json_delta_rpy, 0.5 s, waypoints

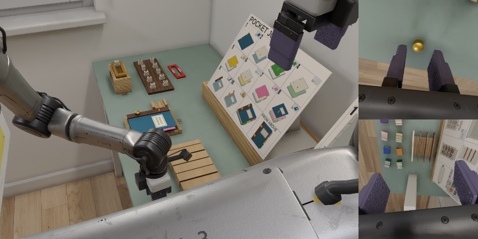R 544 33 543, -2 13 -99, 95 30 2, 94. L 342 226 46, 0 0 -100, 13 -99 0, 33. Base. Camera 232 -346 768, 23 75 -62, 96 -30 0

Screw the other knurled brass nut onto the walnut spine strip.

{"right": {"position": {"x": 0.0, "y": -0.1, "z": 0.1}}, "left": {"position": {"x": 1.1, "y": -0.7, "z": -31.3}, "rotation": {"roll": 0.0, "pitch": 0.0, "yaw": -0.1}}, "base": {"forward": 0.0, "left": -0.1, "turn_left": 0.0}}
